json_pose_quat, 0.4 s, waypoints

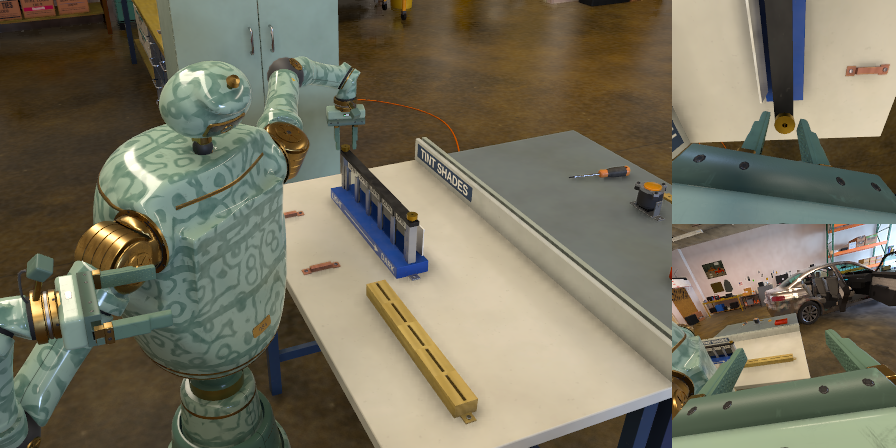R 254 -350 478, 59 81 -7, 81 -58 3, 110. L -100 779 181, 0 0 -100, -81 -59 0, 39. Base. Camera 852 -857 1025, -45 74 -51, 86 51 -2
{"right": {"position": [0.254, -0.350, 0.478], "rotation": [0.300, -0.646, -0.343, -0.613], "gripper": 0.110}, "left": {"position": [-0.100, 0.779, 0.181], "rotation": [0.002, -0.891, 0.453, 0.002], "gripper": 0.039}, "base": [0.000, 0.000, 0.000]}

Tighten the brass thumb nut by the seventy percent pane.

{"right": {"position": [0.255, -0.350, 0.478]}, "left": {"rotation": [0.002, -0.862, 0.507, 0.002], "gripper": 0.038}, "base": [-0.001, 0.001, 0.000]}
